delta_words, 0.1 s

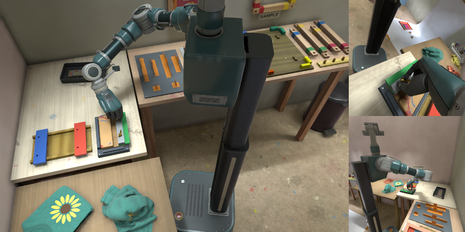R -263 941 782, 0 100 -1, 66 0 -75, 6, tips 28 32 124, 15 62 125, 6 44 75, -10 40 66, -21 39 59. Base. Camera 1005, -1 77 64, 100 1 0

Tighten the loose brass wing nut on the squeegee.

R right 0 tipaway 0 open 12t493489500i500509500m500500499r500500500l500500500 B500500500
